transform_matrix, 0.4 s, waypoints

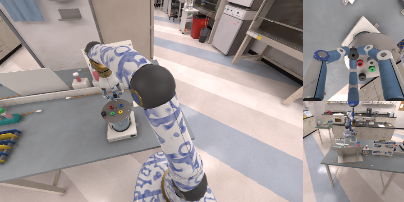R 505 236 230, 6 -5 -100, -99 -16 -6, 19, tips 0 -17 146, 16 8 146, -15 8 146. Base. Head -12 48. Camera 17 135 690, 66 -14 -74, -21 -98 0
matrix: 0.159 -0.985 0.064 0.505 -0.986 -0.162 -0.048 0.236 0.058 -0.056 -0.997 0.230; gripper: 0.019; thumb: 0.000 -0.017 0.146; index: 0.016 0.008 0.146; middle: -0.015 0.008 0.146
base: 0.000 0.000 0.000
head: -0.209 0.837

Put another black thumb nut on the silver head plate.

matrix: 0.169 -0.983 0.066 0.505 -0.984 -0.172 -0.043 0.238 0.054 -0.057 -0.997 0.218; gripper: 0.004; thumb: -0.001 -0.004 0.140; index: 0.004 0.000 0.140; middle: -0.002 -0.002 0.138
